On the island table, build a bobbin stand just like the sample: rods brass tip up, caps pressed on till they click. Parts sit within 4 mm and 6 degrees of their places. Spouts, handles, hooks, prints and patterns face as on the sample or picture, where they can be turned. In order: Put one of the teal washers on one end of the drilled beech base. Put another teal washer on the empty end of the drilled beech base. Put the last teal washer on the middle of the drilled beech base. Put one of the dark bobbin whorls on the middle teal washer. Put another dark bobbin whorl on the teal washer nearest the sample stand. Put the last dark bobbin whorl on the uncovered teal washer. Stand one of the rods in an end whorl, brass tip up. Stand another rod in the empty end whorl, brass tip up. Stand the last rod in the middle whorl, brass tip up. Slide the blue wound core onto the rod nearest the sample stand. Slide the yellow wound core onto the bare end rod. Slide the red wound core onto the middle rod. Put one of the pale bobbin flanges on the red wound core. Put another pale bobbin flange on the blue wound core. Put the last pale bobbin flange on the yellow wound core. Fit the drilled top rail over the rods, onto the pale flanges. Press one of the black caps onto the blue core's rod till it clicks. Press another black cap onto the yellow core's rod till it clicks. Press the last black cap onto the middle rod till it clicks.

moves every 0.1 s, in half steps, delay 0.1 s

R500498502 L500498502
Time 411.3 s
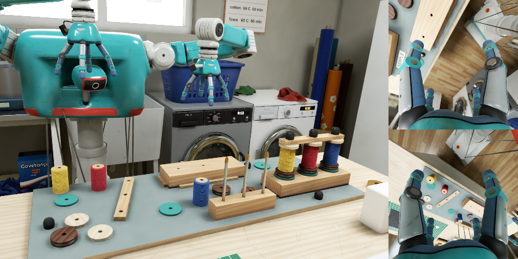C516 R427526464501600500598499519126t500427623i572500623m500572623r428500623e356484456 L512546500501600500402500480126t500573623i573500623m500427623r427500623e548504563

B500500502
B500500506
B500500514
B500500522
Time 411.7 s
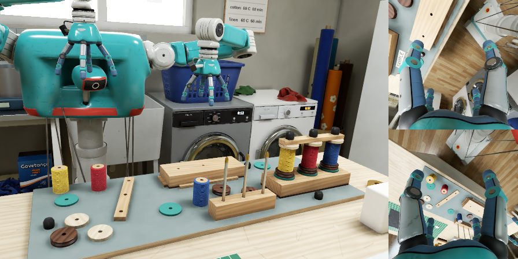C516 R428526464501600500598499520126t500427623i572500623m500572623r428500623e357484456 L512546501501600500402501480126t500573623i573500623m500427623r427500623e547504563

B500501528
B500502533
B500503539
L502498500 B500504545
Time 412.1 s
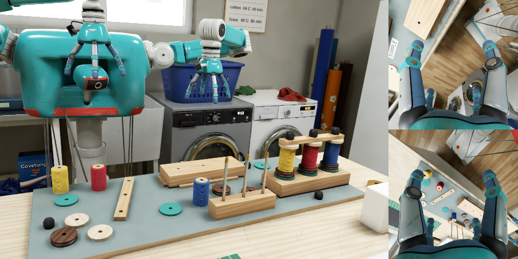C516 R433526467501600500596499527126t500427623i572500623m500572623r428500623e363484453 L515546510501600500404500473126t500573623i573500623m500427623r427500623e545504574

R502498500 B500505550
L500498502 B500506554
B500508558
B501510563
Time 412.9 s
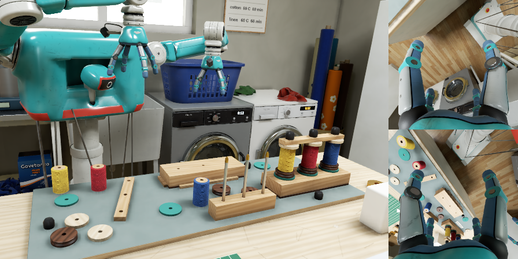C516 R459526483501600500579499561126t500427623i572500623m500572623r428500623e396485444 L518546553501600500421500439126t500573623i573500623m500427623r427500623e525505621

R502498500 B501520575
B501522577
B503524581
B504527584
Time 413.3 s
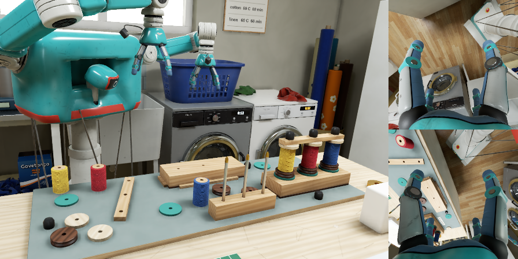C516 R471526497501600500563499578126t500427623i572500623m500572623r428500623e419485445 L512546580501600500438500422126t500573623i573500623m500427623r427500623e503505647

B505529577
L502498500 B505531566
B505533566
B505535565
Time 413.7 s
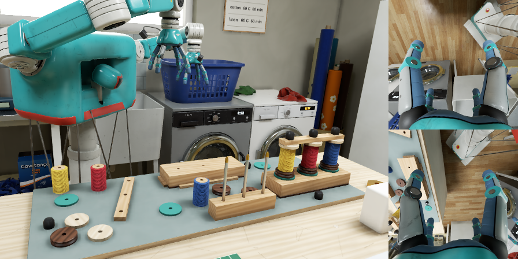C516 R482526517501600501539499592126t500427623i572500623m500572623r428500623e446485452 L499546607501600500462500408126t500573623i573500623m500427623r427500623e471505669

B505538559
B504540556
B503541553
B502544549
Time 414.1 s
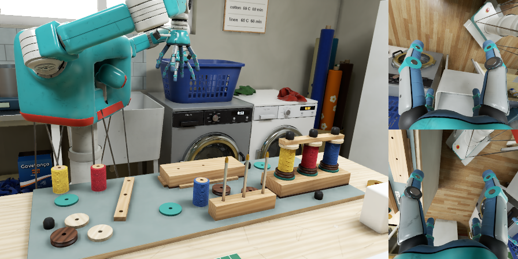C516 R488526535501600501515499599126t500427623i572500623m500572623r428500623e469485464 L482546627500600500485500401126t500573623i573500623m500427623r427500623e440505681

B502546545
B502548542
B501549538
B500551532
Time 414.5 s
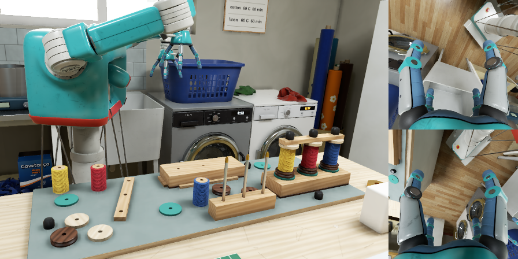C516 R489526549500600501498499600126t500427623i572500623m500572623r428500623e485485478 L468546639500600500502500400126t500573623i573500623m500427623r427500623e413505684

B500553527
L500498500 B500555521
B499556515
B498557510
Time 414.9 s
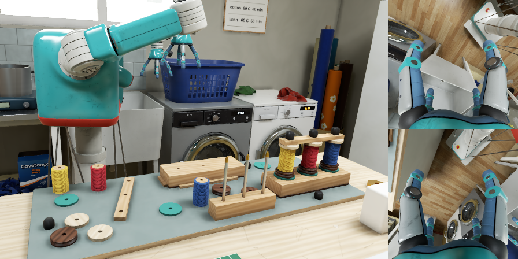C516 R489526561500600501483499599126t500427623i572500623m500572623r428500623e495485489 L455546647500600500517500402126t500573623i573500623m500427623r427500623e395505683

B498558508
B497558509
B497560497
L504498500 B497560492
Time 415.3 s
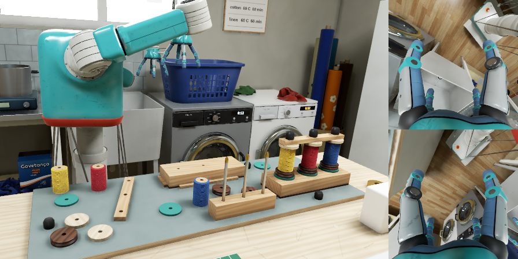C516 R489526565500600501478499598126t500427623i572500623m500572623r428500623e499485494 L451546649500600500522500402126t500573623i573500623m500427623r427500623e387505682

B504560493
B516560493
B529559484
B539558480
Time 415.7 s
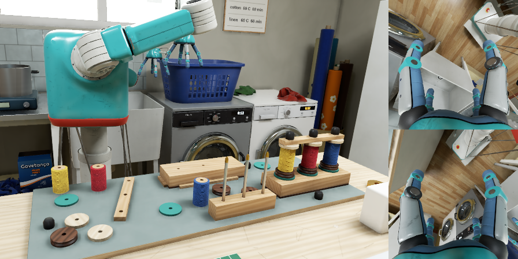C516 R491526567501600501476499597126t500427623i572500623m500572623r428500623e504484497 L452546650501600501524501403126t500573623i573500623m500427623r427500623e389504683

B547557479
B553556478
B555555478
B556554477
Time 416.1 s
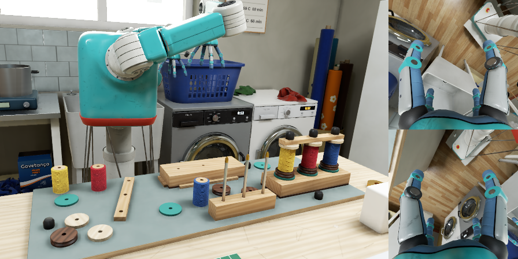C516 R514526573500600501476499597126t500427623i572500623m500572623r428500623e526485503 L474546656500600501524500403126t500573623i573500623m500427623r427500623e410504688

R502498498 B552553477
B546552477
B536552477
B525551476
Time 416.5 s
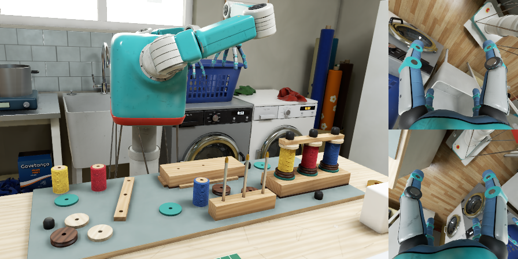C516 R539527579500600501476499597126t500427623i572500623m500572623r428500623e549485509 L498546662500600500525500403126t500573623i573500623m500427623r427500623e433504694

B511551476
B501551474
B497551470
B496549480
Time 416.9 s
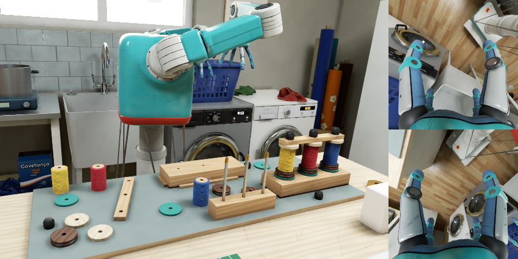C516 R546526577500600501481499598126t500427623i572500623m500572623r428500623e555484508 L510546662500600500519500402126t500573623i573500623m500427623r427500623e445505697

B496548486
B496548474
L498498498 B496547463
B496545465
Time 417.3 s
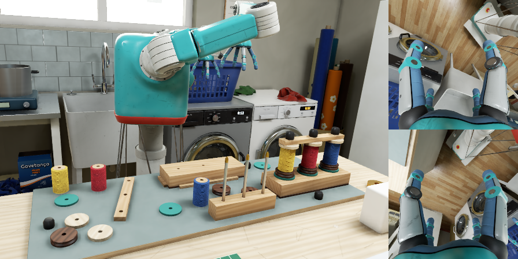C516 R548526571500600501489499599126t500427623i572500623m500572623r428500623e551485501 L519546659500600500511500401126t500573623i573500623m500427623r427500623e457504698

R500498500 L500498500 B496544458
B497543446
B497541444
L500498498 B498539439
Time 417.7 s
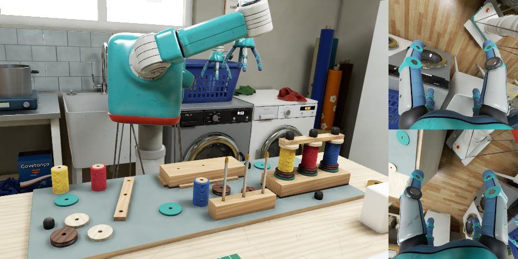C516 R549526560501600501503499600126t500427623i572500623m500572623r428500623e543484490 L533546650500600500498501400126t500573623i573500623m500427623r427500623e477504699

R500498500 B498537433
L502498498 B498535427
B499533424
L500496498 B499530427
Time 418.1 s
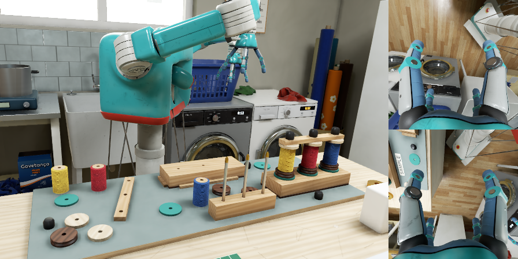C516 R549526545501600501521499598126t500427623i572500623m500572623r428500623e528484476 L550546637500600500479500402126t500573623i573500623m500427623r427500623e507504694

R498498502 B500528423
B501525420
B502523417
L500498498 B502522413
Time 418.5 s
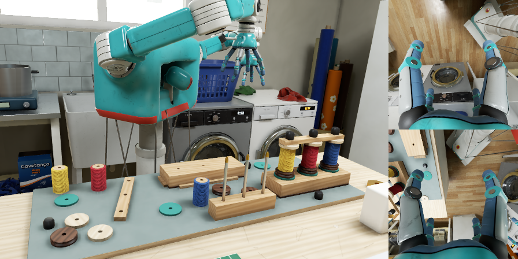C516 R545526527501600500542499591126t500427623i572500623m500572623r428500623e509485465 L566546617501600500458500409126t500573623i573500623m500427623r427500623e537503682

R500498500 B502519417
B503516422
B504514424
B505512424
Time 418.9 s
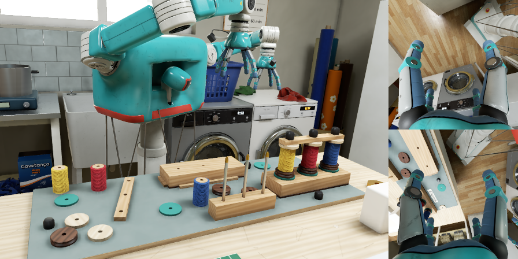C516 R535526507501600500566499575126t500427623i572500623m500572623r428500623e486485457 L580546587501600500434501425126t500573623i573500623m500427623r427500623e567503661

B505510426
B505508429
B506506434
B506504440
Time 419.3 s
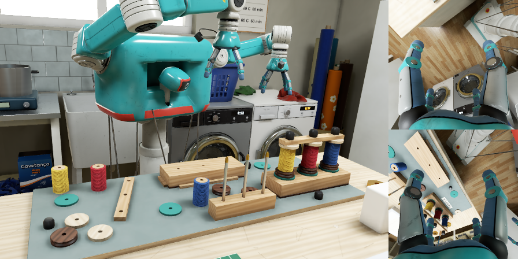C516 R524526493501600500580499560126t500427623i572500623m500572623r428500623e466485455 L585546562501600500420500440126t500573623i573500623m500427623r427500623e589503637

B506503443
B506501450
B505500456
B504499462
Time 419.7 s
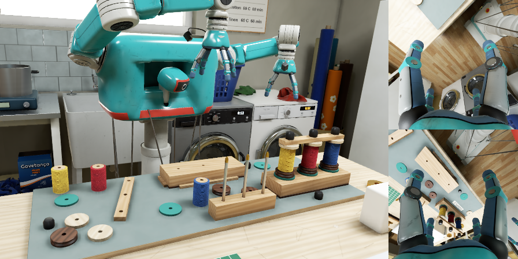C516 R516526484501600500588499547126t500427623i572500623m500572623r428500623e451485456 L587546543501600500412500453126t500573623i573500623m500427623r427500623e602503615

L498498502 B503497470
B502496478
B501495486
R500496504 L500496506
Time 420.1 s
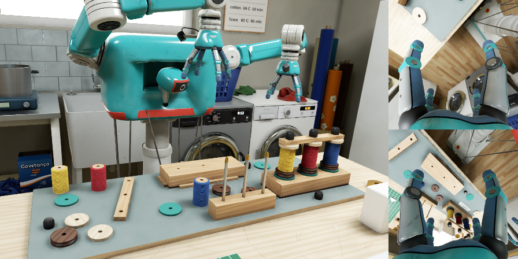C516 R511526479501600500592499539126t500427623i572500623m500572623r428500623e443485457 L586546532501600500408501461126t500573623i573500623m500427623r427500623e608503602

R500496506 B508494498
L500498504 B522494500
B534495508
B538496516
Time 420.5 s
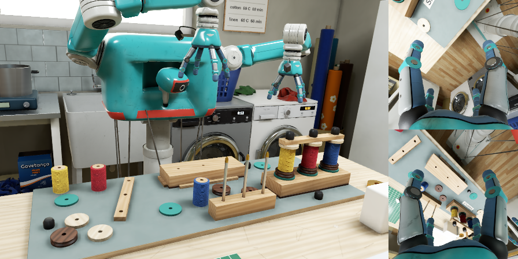C516 R510526473501600499593499536126t500427623i572500623m500572623r428500623e441484454 L587546524501600499407501464126t500573623i573500623m500427623r427500623e611504592

B531497517
B518497518
hold
hold
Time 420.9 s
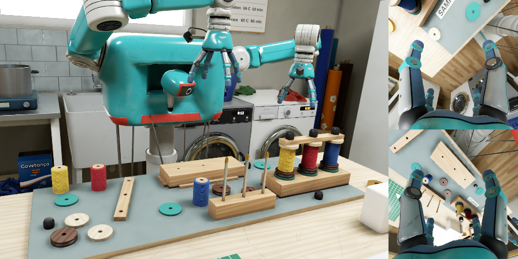C516 R516526463501600500592499538126t500427623i572500623m500572623r428500623e447485441 L592546515501600500408501461126t500573623i573500623m500427623r427500623e614504583

hold
hold
hold
hold
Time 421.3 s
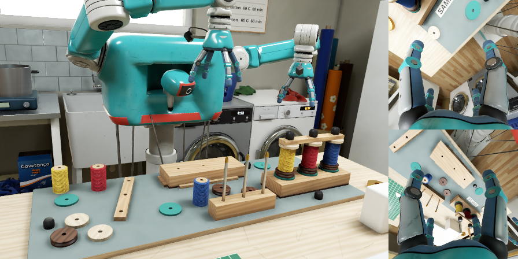C516 R517526463501600500592499539126t500427623i572500623m500572623r428500623e448484441 L592546515501600500408500461126t500573623i573500623m500427623r427500623e614504584

hold
hold
hold
R490502498t500502500i499500500m500499500r501500500 L492506496500498500500t500498500i498500500m500502500r502500500 B500500500
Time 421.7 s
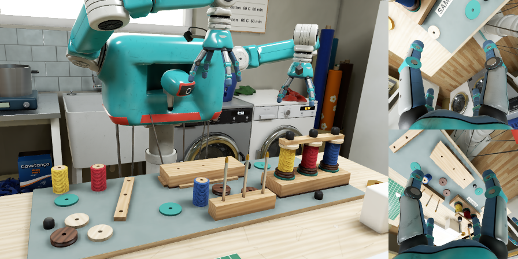C516 R516526463501600500592499539126t500427623i572500623m500572623r428500623e448484441 L592546516501600500408500461126t500573623i573500623m500427623r427500623e614504584

R476508493t500510500i490500500m500490500r510500500 L484516492500494500500t500490500i490500500m500510500r510500500
R458518483t500512500i488500500m500488500r512500500 L474530481500490500500t500488500i488500500m500512500r512500500e515528466
R443526475t500511500i489500500m500489500r511500500 L465546471500486500500t500489500i489500500m500511500r511500500
R429534466t500508499i490500499m500490499r510500499 L455560461500482500500t500492500i489500500m500511500r511500500
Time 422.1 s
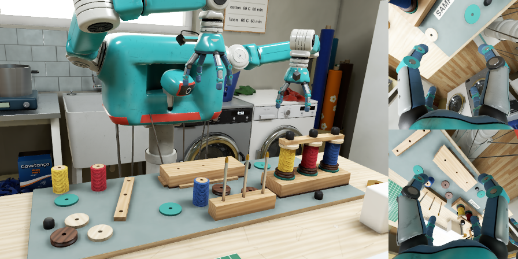C516 R511529461501600500592499539116t500436624i564500624m500564624r436500624e444486438 L589550514501600500410501457116t500565624i565500624m500435624r435500624e615505580

R415540462t500506500i489500500m500489500r511500500 L445570457500480500500t500494500i489500500m500511500r511500500
R407544460t500505500i489500500m500489500r511500500 L439574454498478500500t500495500i489500500m500511500r511500500
R407544462t500505500i488500500m500488500r512500500e401526477 L441576455498476500500t500495500i489500500m500511500r511500500
R409542462500500502500t500506500i489500500m500489500r511500500 L443576457500476500500t500494500i489500500m500511500r511500500
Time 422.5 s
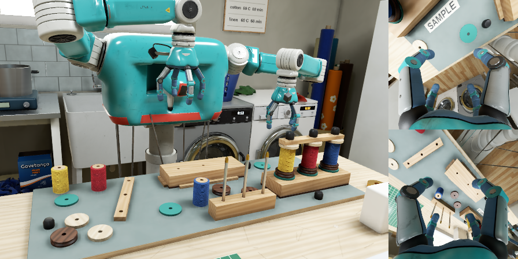C516 R494538453501600500592499539095t500444623i552500623m500552623r448500623e425493430 L578566504500600500417500444094t500556624i552500623m500448623r448500623e619525562

R409544462t500507500i489500500m500489500r511500500 L443576457500476502500t500493500i489500500m500511500r511500500
R409544462t500508500i495500500m500495500r505500500 L449568461498480502500t500492500i495500500m500505500r505500500e475558443
R409542460t500509500i495500500m500495500r505500500 L459558469498484500500t500491500i495500500m500505500r505500500
R409542462t500509500 L474542483500490500500t500491500
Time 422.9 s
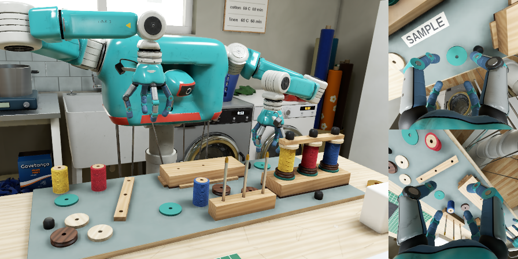C516 R471550443500600500592500539074t500453623i541500623m500541623r459500623e403499428 L565585493500600500429500429074t500547624i541500624m500459624r459500624e614542547

R411544462t500501500i493500499m500493499r507500499 L486526492500496500500t500499500i493500499m500507499r507500499
R411544462t500510498i481500495m500481495r519500495 L494512498t500490498i481500495m500519495r519500495
R409544462t500502499i498500499m500498499r502500499e413508540 Lt500497500i500500499m500500499r500500499
R409542462t500503500i505500501m500505501r495500501 L500498502i504500501m500496501r496500501
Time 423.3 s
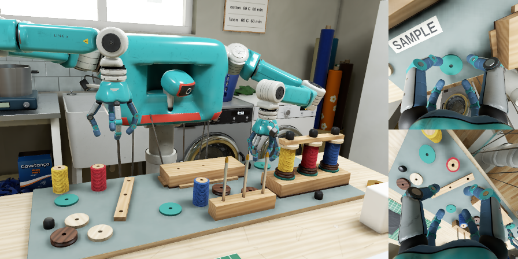C516 R450560434500600500592500539055t500461623i530500621m500530621r470500621e381504434 L562591491500600500432500427056t500539623i530500622m500470622r470500622e611547543

R411542462i510500502m500510502r490500502 Li510500502m500490502r490500502
R419538466t500499501 Lt500501500
R433532470
R453522479
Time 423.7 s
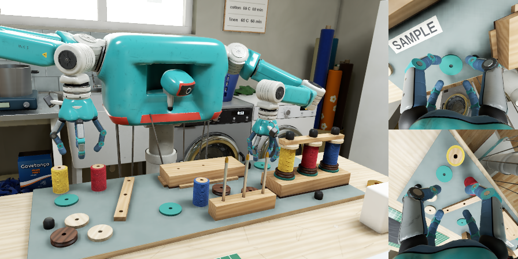C516 R434568427500600500592500539062t500462623i537500623m500537623r463500623e364505444 L562591491500600500432500427062t500538623i538500623m500462623r462500623e611547543

R470512487
R486504494
R496500500
hold
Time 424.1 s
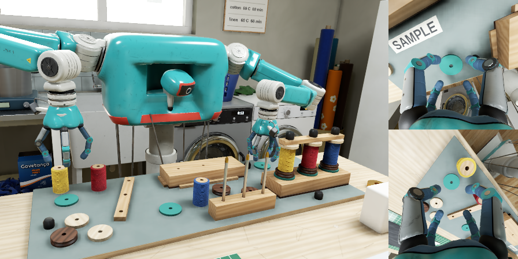C516 R426572423500600500592501539064t500461623i538500623m500538623r462500623e359505448 L562591491500600500432500427063t500538623i538500623m500462623r462500623e611547543

hold
hold
hold
hold
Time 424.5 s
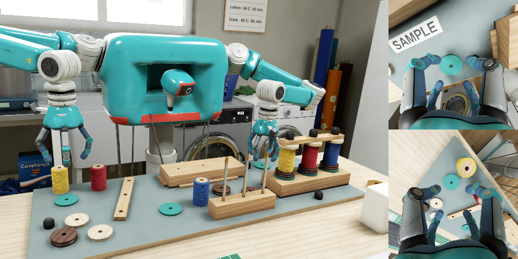C516 R426572423500600499592501539064t500461623i538500623m500538623r462500623e359505448 L562591491500600500432500427063t500538623i538500623m500462623r462500623e611547543

hold
hold
R500496502 L500496502
hold
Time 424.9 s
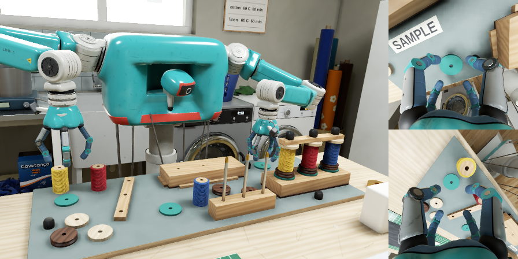C516 R426572423500600499592501539064t500461623i538500623m500538623r462500623e359505448 L562591491500600500432500427063t500538623i538500623m500462623r462500623e611547543

hold
R498496500 L502510504
L506524506
L506528506500498500500
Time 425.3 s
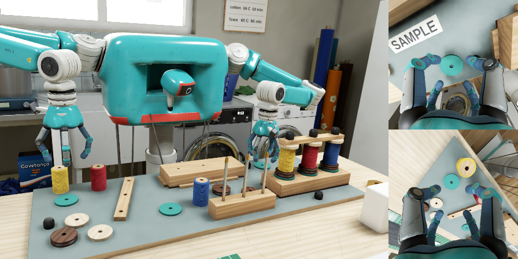C516 R426572423500600499592501539064t500461623i538500623m500538623r462500623e359505448 L563592492500600500432500427063t500538623i538500623m500462623r462500623e611547544

L504526504
R500498502 L500516502
hold
hold
